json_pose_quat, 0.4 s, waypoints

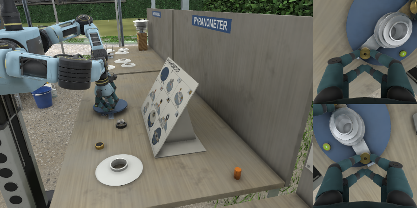R 382 -31 49, 7 14 -99, 89 -46 0, 17, tips 18 -16 129, 19 17 131, -19 5 126, -19 -5 126. L 378 125 49, 6 -5 -100, -70 -71 0, 17, tips 20 17 129, 19 -16 130, -19 -4 126, -19 5 126. Base. Camera 436 -1040 498, 16 90 -41, 98 -19 -3
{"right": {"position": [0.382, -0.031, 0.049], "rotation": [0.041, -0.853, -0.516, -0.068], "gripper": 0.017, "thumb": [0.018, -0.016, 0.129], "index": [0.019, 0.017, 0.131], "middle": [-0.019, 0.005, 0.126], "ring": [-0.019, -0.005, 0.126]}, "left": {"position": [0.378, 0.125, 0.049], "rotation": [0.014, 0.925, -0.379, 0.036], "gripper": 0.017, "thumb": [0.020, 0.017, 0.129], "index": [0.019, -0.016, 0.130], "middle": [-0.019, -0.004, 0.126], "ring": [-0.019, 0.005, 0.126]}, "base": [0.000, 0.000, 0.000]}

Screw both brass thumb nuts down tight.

{"right": {"position": [0.381, -0.032, 0.049], "rotation": [0.040, -0.855, -0.513, -0.067], "gripper": 0.002, "thumb": [0.019, 0.013, 0.114], "index": [0.017, -0.029, 0.092], "middle": [-0.019, -0.027, 0.099], "ring": [-0.019, 0.027, 0.099]}, "left": {"position": [0.380, 0.126, 0.050], "rotation": [0.021, 0.907, -0.418, 0.045], "gripper": 0.002, "thumb": [0.019, -0.015, 0.111], "index": [0.019, 0.028, 0.096], "middle": [-0.019, 0.027, 0.099], "ring": [-0.019, -0.027, 0.099]}}
